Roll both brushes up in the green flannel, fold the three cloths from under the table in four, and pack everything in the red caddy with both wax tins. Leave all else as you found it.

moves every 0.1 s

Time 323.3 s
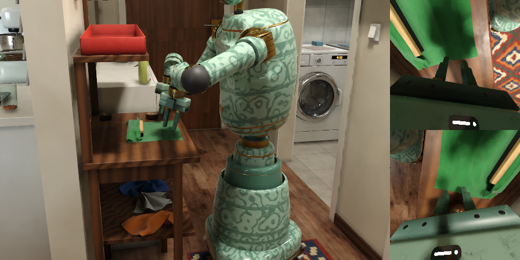C519 R464629686481598494431483430030e491612749 L474629631481598499590517460030e499567562

R511508503503491492500e492494505 L511508502500508492500
R509507503503492493500 L510508501500508492500
R509507503503493493500 L510507501500507492500
R509507502503494494500 L509507501500506493500
R507507502502494494500 L507507501499506494500
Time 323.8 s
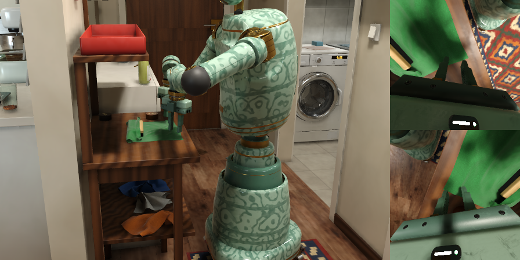C519 R468632687494600498439494421030e489610751 L479632632493600500586506449030e499568562

R506506502502495495500 L506506501499505495500
R504504502501497497500 L504504501500503497500
hold
R500501500
hold
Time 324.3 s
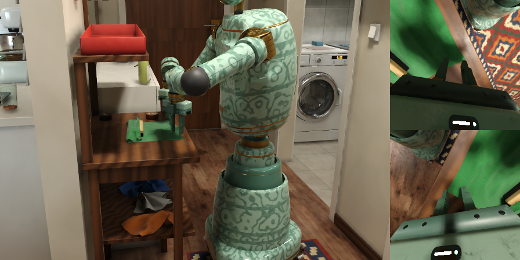C519 R470634688500600500444500417030e489610751 L481634632500600500583500444030e499569563

R500502500
R499505500 L501504500
R498508500 L501508501
R498509500 L500510501
R498509500 L500509501
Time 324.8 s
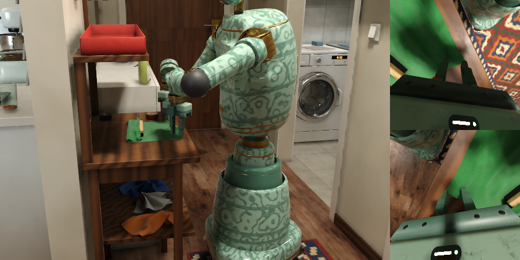C519 R470636688500600500444500417030e491611751 L481636632500600500583500444030e499570563

R498509500501500500500 L501509501
R498508500 L501509501
R499506500
L500503500
R500501500
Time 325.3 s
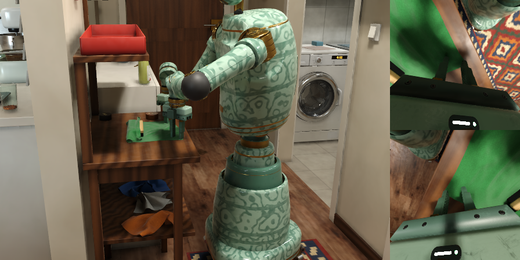C519 R469639688500600501444500417030e493613750 L481639633500600500583500444030e500572564

hold
hold
R500502500 L500502500
R501504500 L501503500
R501505500 L501504500
L500505500
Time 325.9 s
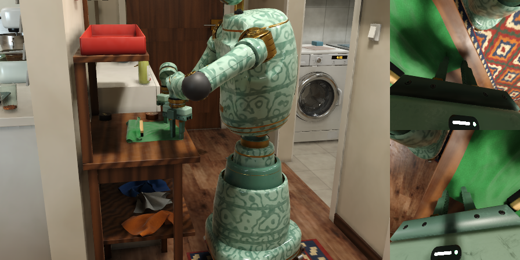C519 R468639688500600501444500417030e493613750 L481639633499600500583501444030e500572564

hold
R500505500499500500497 L500505500500500500497
L500504501
R500504499 L500504501500500500500
L500503501
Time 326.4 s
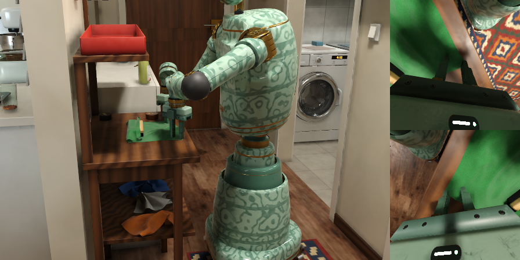C519 R469639688500600500444500417027e493613750 L481639633500600499583500444031e499572564

R500503499
R500503500
hold
L500504500
R500503500500500500496 L500503500500500500496
R500504499
